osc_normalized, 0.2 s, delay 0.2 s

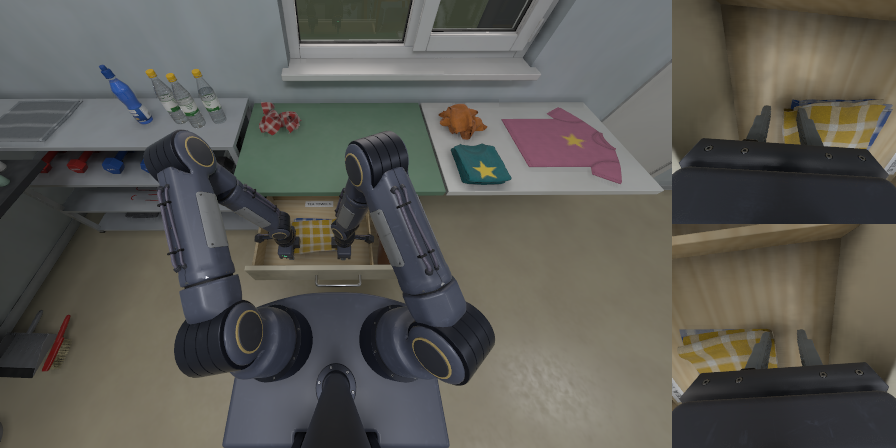R 381 -28 656, 1 0 -100, -100 0 -1, 36. L 382 175 656, 1 0 -100, 100 -1 1, 36. Base. Head 0 60. Camera 40 1 1482, 50 0 -87, 0 -100 0

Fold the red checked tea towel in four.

[0.003, -0.003, 0.044, -0.001, 0.013, 0.000, 0.35, -0.004, -0.002, 0.044, -0.001, 0.012, -0.001, 0.35, 0.000, 0.000, 0.000, 0.000, 0.000]
